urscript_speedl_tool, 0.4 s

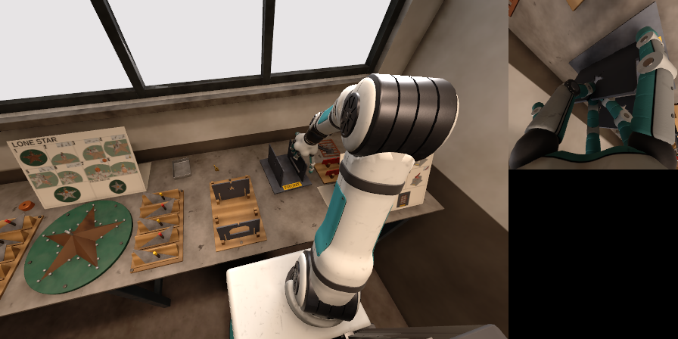R 202 621 623, -12 92 37, -96 0 -29, 0, tips 0 -7 145, 92 -30 144, 6 7 147, -5 7 147, -98 -32 141. Base. Camera 750, 0 76 65, 100 0 0

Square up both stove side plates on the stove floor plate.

speedl(in_tool([0.000, -0.002, -0.006, 0.00, 0.00, 0.00]), a=5)
rq_move(231)
set_thumb([0.000, 0.000, 0.000])
set_index([0.000, 0.000, 0.000])
set_middle([0.000, 0.000, 0.000])
set_ring([0.000, 0.000, 0.000])
set_little([0.000, 0.000, 0.000])
set_base([0.000, 0.000, 0.000])
